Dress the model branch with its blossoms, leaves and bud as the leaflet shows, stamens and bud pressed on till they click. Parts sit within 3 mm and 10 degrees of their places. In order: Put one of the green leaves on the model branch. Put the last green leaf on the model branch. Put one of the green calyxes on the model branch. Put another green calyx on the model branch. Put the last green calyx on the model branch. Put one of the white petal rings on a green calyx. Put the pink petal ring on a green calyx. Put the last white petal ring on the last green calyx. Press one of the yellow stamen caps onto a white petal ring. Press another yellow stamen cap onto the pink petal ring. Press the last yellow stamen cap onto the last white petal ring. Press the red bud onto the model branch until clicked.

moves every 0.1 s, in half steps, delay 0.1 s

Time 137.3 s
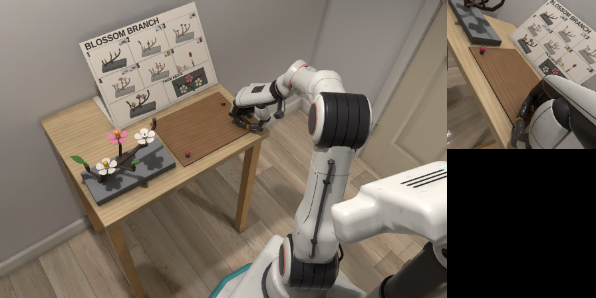C552 R536746466500600500410500544000t525549655i527576657m509561594r486557584l470557576e565630368

R477456487
R456446475
R437434463m500501499r500502499
R424426454
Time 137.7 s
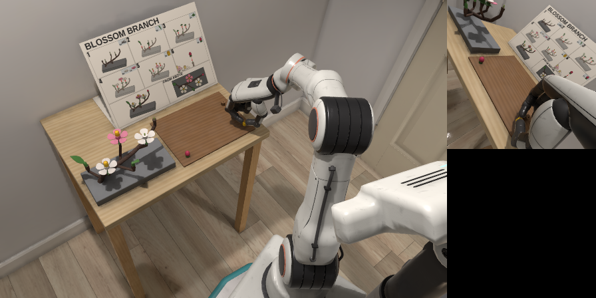C552 R530736463500600500410500544000t525549655i527576657m509562592r486559582l469558574e563627359

R416424451498502499500
R413426452
R414426450
R414426450499500502500
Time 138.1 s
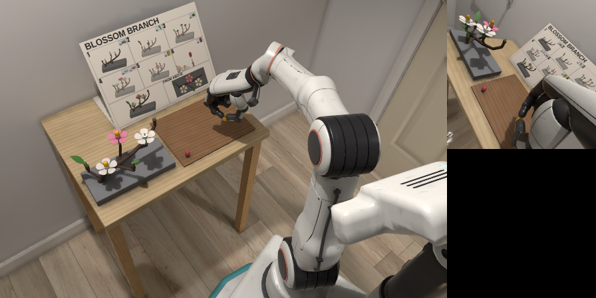C552 R511720452501600500411501545000t525549655i527576657m509563591r486560582l469558574e561624345

R410428449499502502500
R410434449
R409442448
R406450445499500502500
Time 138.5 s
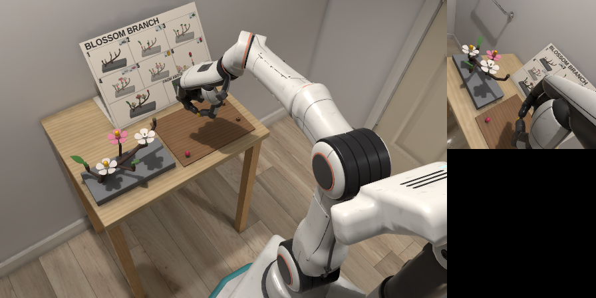C552 R491705441501600500411501546000t525549655i527576657m509563591r486560582l469558574e562624337

R402466443
R404482444
R412496449499502502500
R430502458
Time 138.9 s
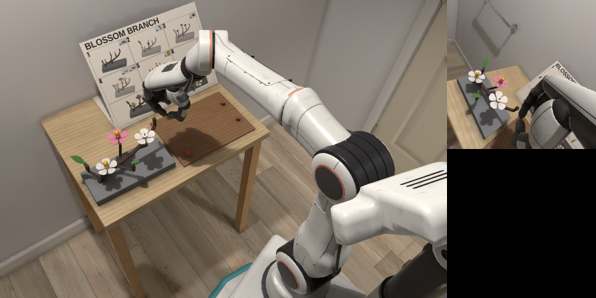C552 R472699430501600500412501547000t525549655i527576657m509563591r486560582l469558574e562624337

R454508474
R475512486
R491508495
hold
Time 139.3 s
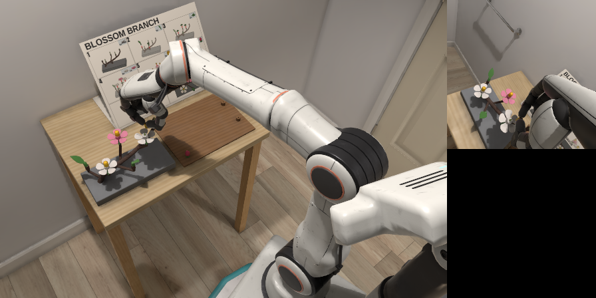C552 R461700424501600500412501547000t525549655i527576657m509563591r486560582l469558574e560624338

hold
hold
hold
hold
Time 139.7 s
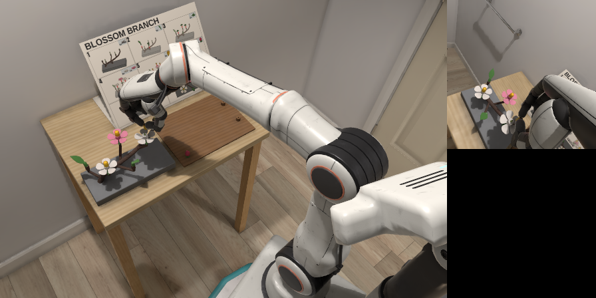C552 R461701423500600500412501547000t525549655i527576657m509563591r486560582l469558574e561624338

R504500501
hold
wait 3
R500500496501500503500
R498502493
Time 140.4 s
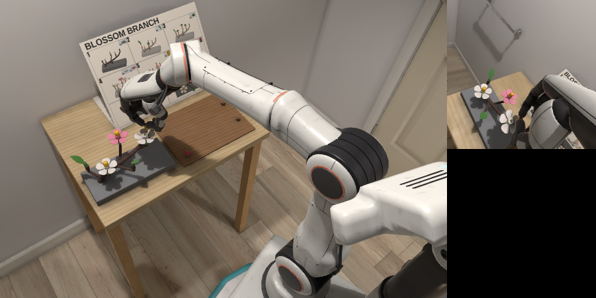C552 R461701424500600500412500547000t525549655i527576657m509563591r486560582l469558574e561624337

R498504493500500504500
R498504493500500504500
R498504493
R498504495501500503500
